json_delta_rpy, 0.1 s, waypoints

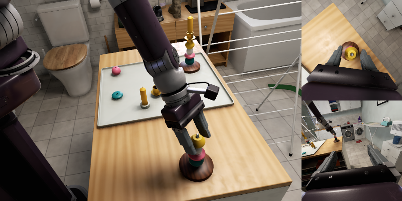R 231 -238 181, 70 71 -7, 71 -70 2, 94. L 493 409 116, 44 2 -90, 6 -100 0, 56. Base. Camera 693 110 565, -58 49 -65, 70 70 -10

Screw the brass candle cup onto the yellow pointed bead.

{"right": {"position": {"x": -0.3, "y": 0.3, "z": 0.2}}, "left": {"position": {"x": 0.0, "y": 0.0, "z": 2.0}, "rotation": {"roll": 0.0, "pitch": 0.0, "yaw": 0.5}}}
